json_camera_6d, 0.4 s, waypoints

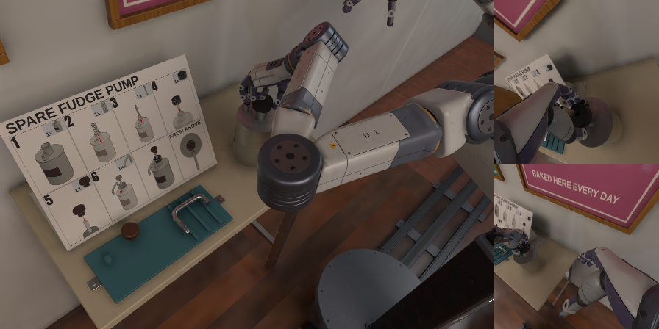R 306 -380 951, -31 87 38, -84 -44 33, 96, tips 15 -12 123, 21 106 124, 4 106 125, -13 107 122, -28 104 102. L 37 -157 926, -13 64 76, 95 31 -9, 52, tips 15 -13 124, 24 -80 125, 6 -80 125, -10 -40 66, -22 -39 59. Base. Camera 796, 13 -64 -76
{"right": {"position": [0.306, -0.380, 0.951], "rotation": [-0.454, 0.218, -0.864, -0.836, -0.440, 0.329], "gripper": 0.096, "thumb": [0.015, -0.012, 0.123], "index": [0.021, 0.106, 0.124], "middle": [0.004, 0.106, 0.125], "ring": [-0.013, 0.107, 0.122], "little": [-0.028, 0.104, 0.102]}, "left": {"position": [0.037, -0.157, 0.926], "rotation": [0.290, -0.706, 0.646, 0.948, 0.305, -0.092], "gripper": 0.052, "thumb": [0.015, -0.013, 0.124], "index": [0.024, -0.080, 0.125], "middle": [0.006, -0.080, 0.125], "ring": [-0.010, -0.040, 0.066], "little": [-0.022, -0.039, 0.059]}, "base": [0.000, 0.000, 0.000]}

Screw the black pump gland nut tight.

{"right": {"position": [0.306, -0.379, 0.950], "rotation": [-0.454, 0.218, -0.864, -0.836, -0.440, 0.329], "gripper": 0.096, "thumb": [0.015, -0.012, 0.123], "index": [0.021, 0.106, 0.124], "middle": [0.004, 0.106, 0.125], "ring": [-0.013, 0.107, 0.122], "little": [-0.028, 0.104, 0.102]}, "left": {"position": [0.037, -0.157, 0.926], "rotation": [0.291, -0.706, 0.646, 0.948, 0.305, -0.093], "gripper": 0.045, "thumb": [0.015, -0.014, 0.125], "index": [0.024, -0.073, 0.125], "middle": [0.006, -0.073, 0.125], "ring": [-0.010, -0.040, 0.065], "little": [-0.021, -0.040, 0.059]}, "base": [0.000, 0.000, 0.000]}
